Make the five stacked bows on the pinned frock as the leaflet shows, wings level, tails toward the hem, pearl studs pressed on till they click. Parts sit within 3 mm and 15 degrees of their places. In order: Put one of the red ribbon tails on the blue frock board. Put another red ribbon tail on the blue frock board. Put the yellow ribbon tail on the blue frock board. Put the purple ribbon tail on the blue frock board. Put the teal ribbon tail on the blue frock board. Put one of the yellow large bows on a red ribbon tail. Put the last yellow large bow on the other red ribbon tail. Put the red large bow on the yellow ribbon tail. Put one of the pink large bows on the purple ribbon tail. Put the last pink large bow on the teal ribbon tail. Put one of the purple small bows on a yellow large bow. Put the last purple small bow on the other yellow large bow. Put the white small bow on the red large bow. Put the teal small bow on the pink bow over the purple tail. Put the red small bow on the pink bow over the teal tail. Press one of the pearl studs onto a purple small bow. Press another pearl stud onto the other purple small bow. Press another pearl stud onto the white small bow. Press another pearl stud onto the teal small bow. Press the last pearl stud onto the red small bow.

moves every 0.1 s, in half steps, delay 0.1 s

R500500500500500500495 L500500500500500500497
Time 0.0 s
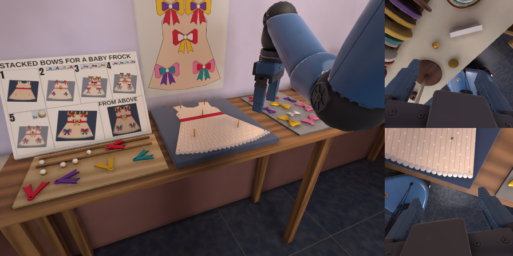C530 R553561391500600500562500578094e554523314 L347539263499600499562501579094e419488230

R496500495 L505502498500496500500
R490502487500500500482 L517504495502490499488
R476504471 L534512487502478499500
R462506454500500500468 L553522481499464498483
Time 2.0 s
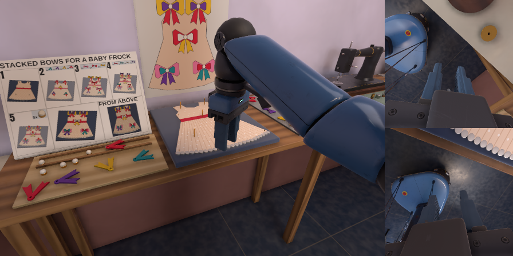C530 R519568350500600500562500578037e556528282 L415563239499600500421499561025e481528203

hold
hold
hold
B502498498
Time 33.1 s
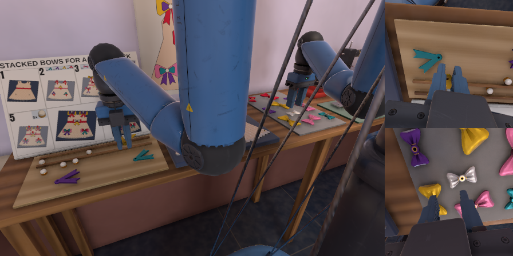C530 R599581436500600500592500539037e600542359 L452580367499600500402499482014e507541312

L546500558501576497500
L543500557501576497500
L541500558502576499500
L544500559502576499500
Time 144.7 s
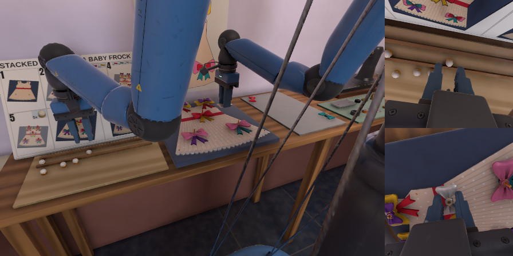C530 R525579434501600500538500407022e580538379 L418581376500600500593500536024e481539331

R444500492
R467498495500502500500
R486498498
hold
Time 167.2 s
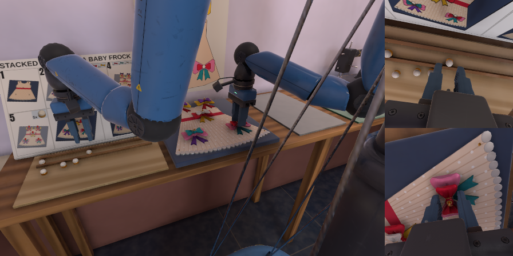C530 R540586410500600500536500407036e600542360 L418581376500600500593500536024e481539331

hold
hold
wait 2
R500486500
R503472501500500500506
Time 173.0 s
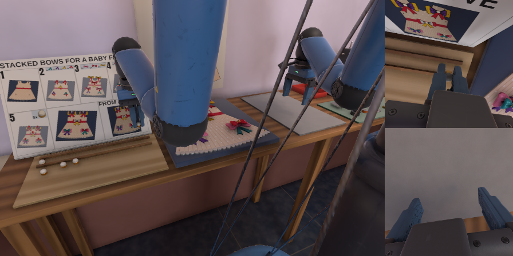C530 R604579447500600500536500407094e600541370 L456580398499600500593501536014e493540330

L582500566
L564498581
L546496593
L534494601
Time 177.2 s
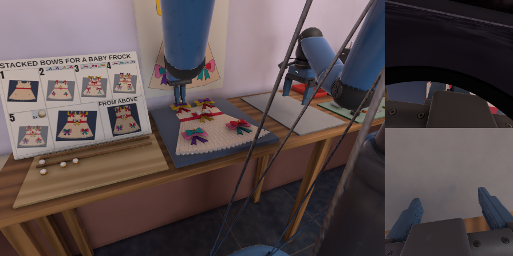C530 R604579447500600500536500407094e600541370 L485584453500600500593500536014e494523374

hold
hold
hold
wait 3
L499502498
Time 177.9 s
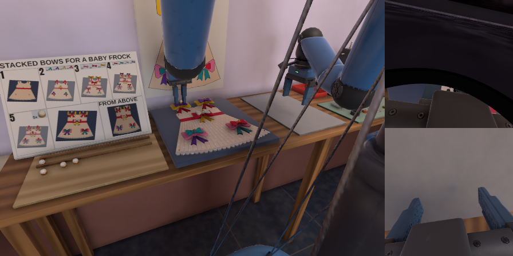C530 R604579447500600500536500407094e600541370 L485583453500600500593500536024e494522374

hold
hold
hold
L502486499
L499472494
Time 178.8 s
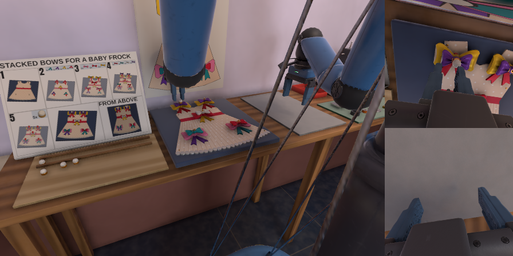C530 R604579447500600500536500407094e600541370 L483578446500600501593500537024e493527367

L464502395497496499500
L465502397497496499494
L462502401498496501500
L452504403
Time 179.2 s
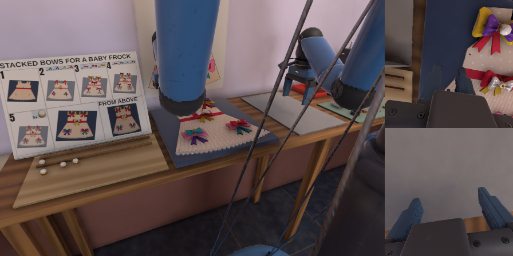C530 R604579447500600500536500407094e600541370 L475577424500600501592499539027e493536348

L440504410500496500504
L430504417
L422506423498496501500
L417508427
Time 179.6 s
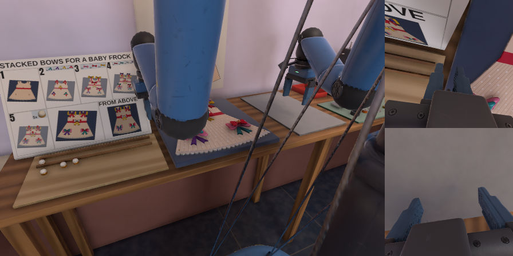C530 R604579447500600500536500407094e600541370 L463578404500600501591499542021e494540333

L416508430498496501500
L416506430
L416504430499496503500
L415506428
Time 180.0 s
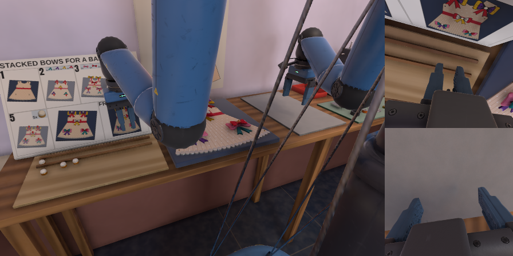C530 R604579447500600500536500407094e600541370 L444579388501600500590499544021e492541328

L415506428500496500500
L416506430
L422506434499498503500
L429504440499496503500
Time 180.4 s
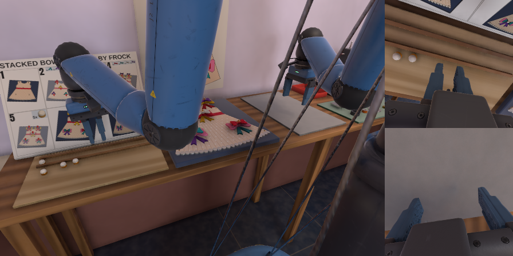C530 R604579447500600500536500407094e600541370 L426580373501600501589499547021e488540327

L447502456
L468500473
L485500487
hold
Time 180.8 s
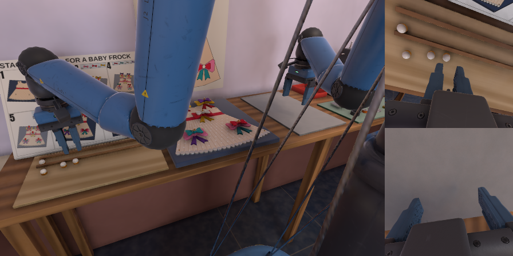C530 R604579447500600500536500407094e600541370 L414581363500600501588499548021e483539327

hold
hold
hold
L500512500
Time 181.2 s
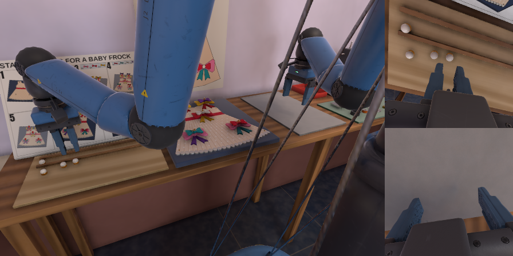C530 R604579447500600500536500407094e600541370 L414581362500600500588500548021e483539327

L500524500
L500530500
L500530500
L502530499
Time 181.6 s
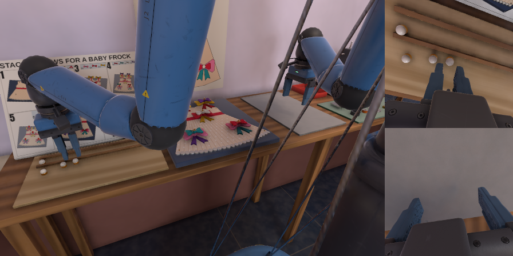C530 R604579447500600500536500407094e600541370 L414586363500600500588500548021e484540327

L502528499
L500524500
L500520500
L500512500
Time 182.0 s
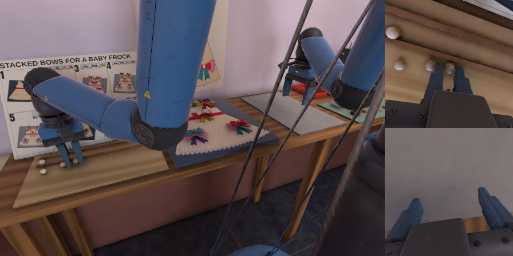C530 R604579447500600500536500407094e600541370 L414593362500600500588500548021e485540326

hold
hold
L500500500500500500479
hold
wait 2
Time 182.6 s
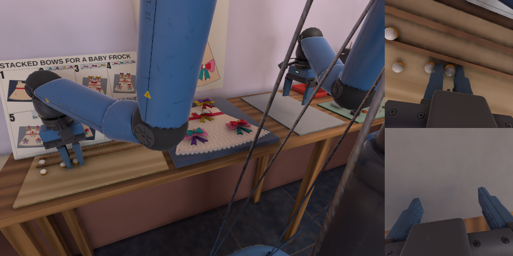C530 R604579447500600500536500407094e600541370 L414593363500600500588500548020e485540326

hold
hold
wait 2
L502486499
L503470501
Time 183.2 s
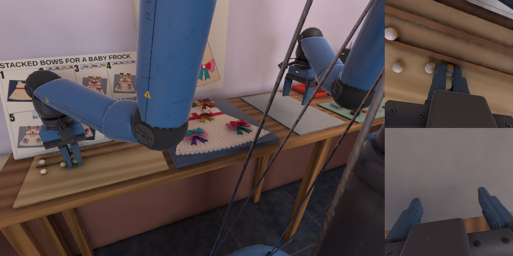C530 R604579447500600500536500407094e600541370 L414593363500600500588500548014e485540326

L504450505
L514436511
L541452532
L567478551
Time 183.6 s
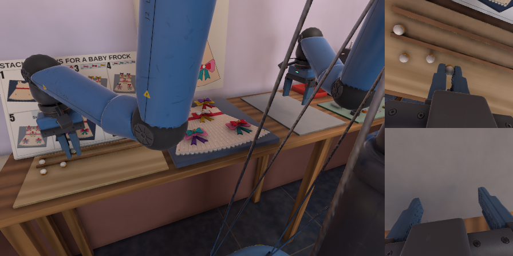C530 R604579447500600500536500407094e600541370 L417582365499600500588500548014e486540327

L580494561
L583498564
L584500566
L584500566
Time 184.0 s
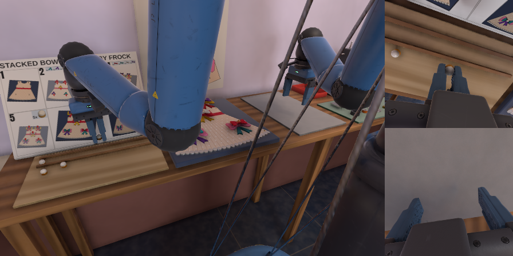C530 R604579447500600500536500407094e600541370 L432580376499600500588501548014e491541326

L583502564
L581502565499500498500
L582500566
L583500568
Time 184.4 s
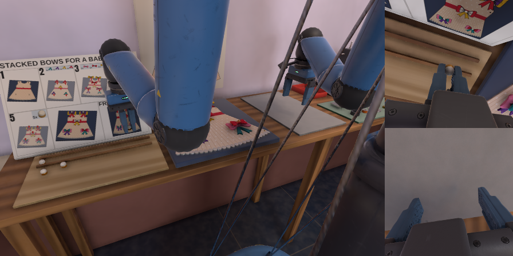C530 R604579447500600500536500407094e600541370 L450580391499600500588501548014e494541327

L580500572
L573498575
L566496580
L562496586
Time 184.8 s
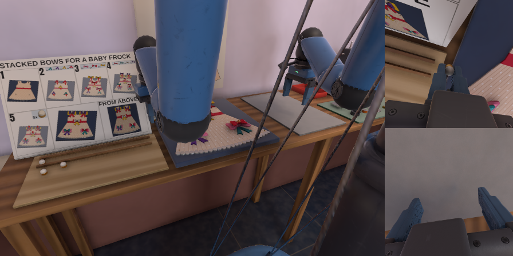C530 R604579447500600500536500407094e600541370 L469580408499600499588501548014e494539337

L561494587
L561494587
L561494587
L559494588
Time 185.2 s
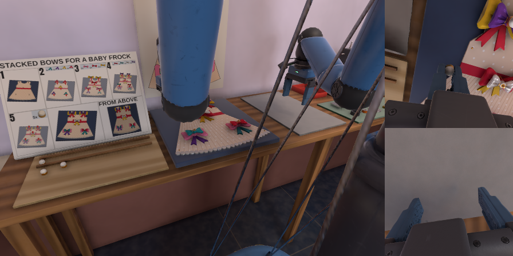C530 R604579447500600500536500407094e600541370 L481579425500600500588501548014e495536349

L559494588
L558494586
L555494579
L549494570
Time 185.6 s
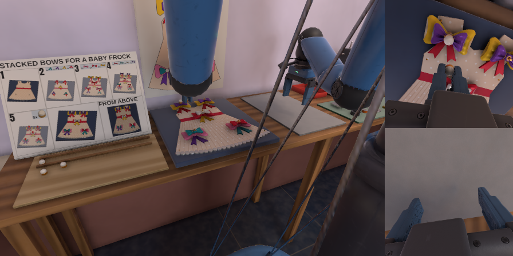C530 R604579447500600500536500407094e600541370 L496578447500600500588500548014e499526370

L536496552
L521496532
L508498514
hold
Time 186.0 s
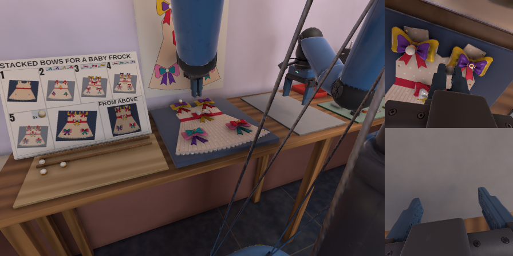C530 R604579447500600500536500407094e600541370 L503577457500600500588500548014e501520377

hold
hold
L505502502
L516506506
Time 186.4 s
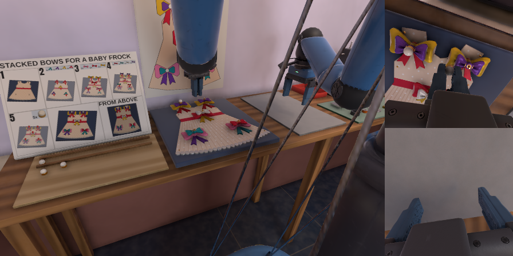C530 R604579447500600500536500407094e600541370 L503578457500600500588500548014e501520377

L529510511
L537512514
L534510513
L526510508
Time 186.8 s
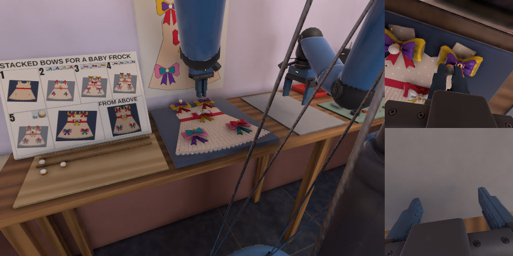C530 R604579447500600500536500407094e600541370 L508580459500600500588500548014e504518380

L515508504
L504508500
L500508500
L497508499
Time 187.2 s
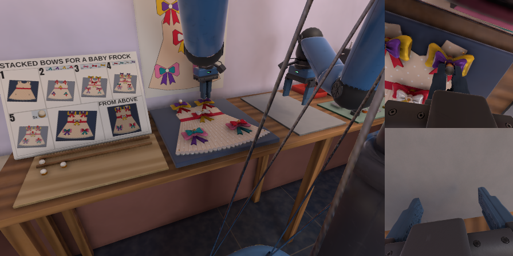C530 R604579447500600500536500407094e600541370 L512582460500600500588500548014e506516381

L499508498
L500508500
L500508500
L500506500
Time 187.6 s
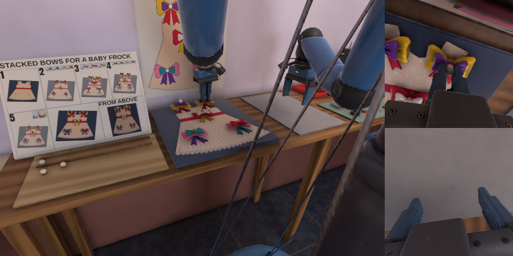C530 R604579447500600500536500407094e600541370 L512584460500600500588500548014e505516381

L499506498
hold
L499502498
L499500498
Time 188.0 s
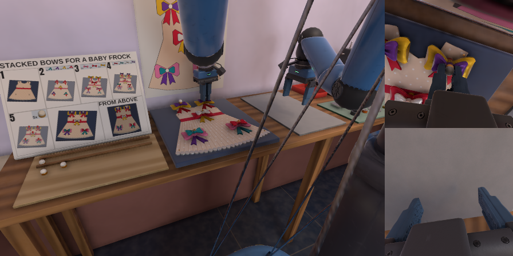C530 R604579447500600500536500407094e600541370 L512584460500600501588500548014e505516381

L499498498
hold
hold
L500498500500500500514
L500498500498500501510
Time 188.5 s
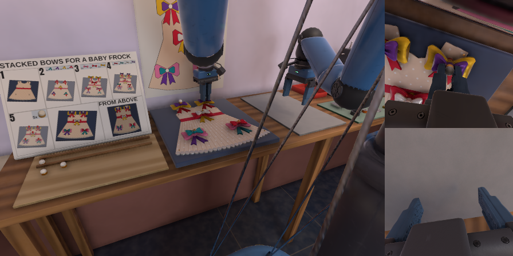C530 R604579447500600500536500407094e600541370 L512584460500600500588500548014e505516381

hold
hold
hold
hold
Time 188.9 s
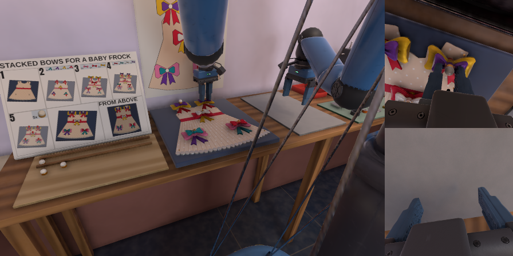C530 R604579447500600500536500407094e600541370 L512584460500600500588500548024e506516382

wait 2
L500488500
L496474495
L481472478
L463476455500502500500
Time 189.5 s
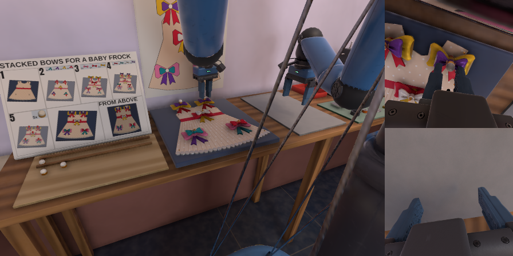C530 R604579447500600500536500407094e600541370 L511580460500600500588500548024e505516381

L447486436
L438496425500502500500
L433500423500502500500
L433502423500504500500
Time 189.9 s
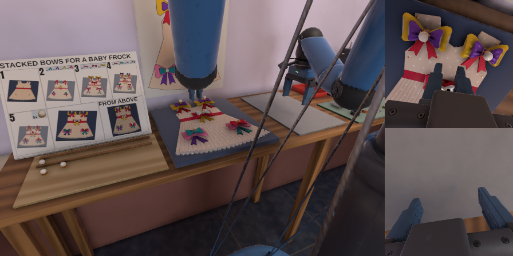C530 R604579447500600500536500407094e600541370 L497577443500600501589500546024e499529364

L432502421
L432502421498502501500
L432502421498502501500
L432502421498504501500
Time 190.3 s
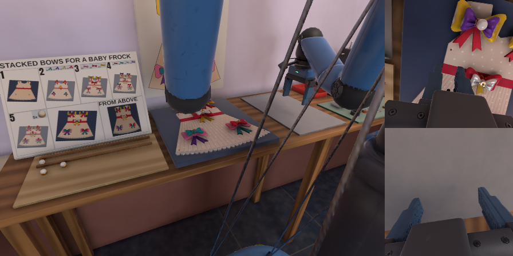C530 R604579447500600500536500407094e600541370 L482577426500600501590500544024e495536349

L432500421
L433500423500502500500
L431502423500502500500
L428504427498502501500
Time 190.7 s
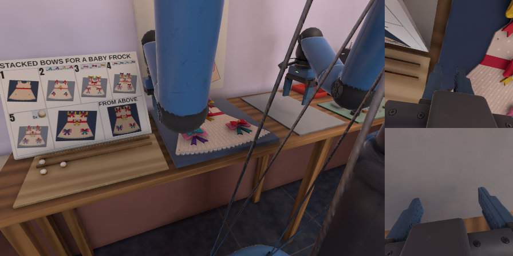C530 R604579447500600500536500407094e600541370 L469577410501600501590499543024e494539339

L423504431498502501500
L421504435499504503500
L417506436
L417506436500502500500
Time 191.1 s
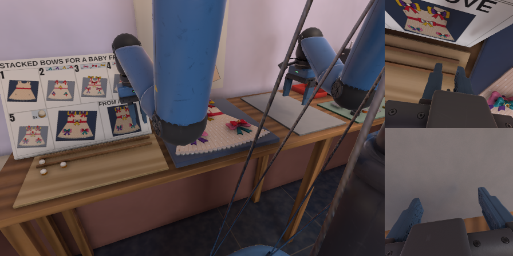C530 R604579447500600500536500407094e600541370 L452578395500600500591500540024e493540331

L417506436500502500500
L418506438499502503500
L416504439499502503500
L415504437498504501500
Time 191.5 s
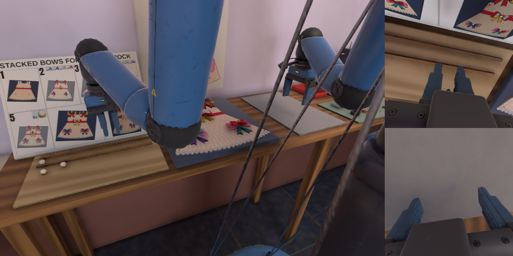C530 R604579447500600500536500407094e600541370 L432579380500600501592499539024e489540328

L417506436
L418506438501502502500
L422504443501502502500
L431504448
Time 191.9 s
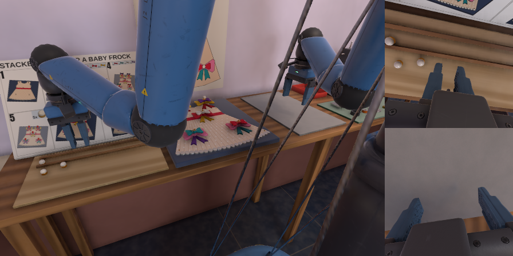C530 R604579447500600500536500407094e600541370 L416581367501600501593499537024e484539328

L451502463498502501500
L471500478
L486500489
hold
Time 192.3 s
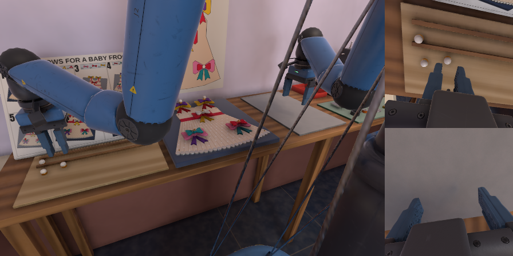C530 R604579447500600500536500407094e600541370 L407581360501600500593499536024e478538328

hold
hold
hold
L501514502
L501528502
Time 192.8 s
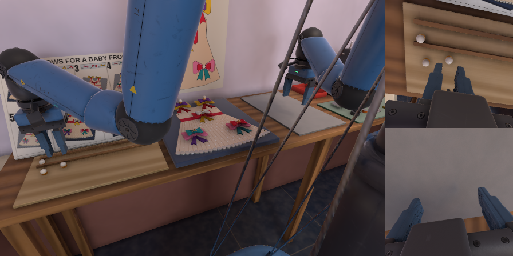C530 R604579447500600500536500407094e600541370 L406581360500600500593500536024e478538328

L500538500
L500544500
L500540500
L500530500
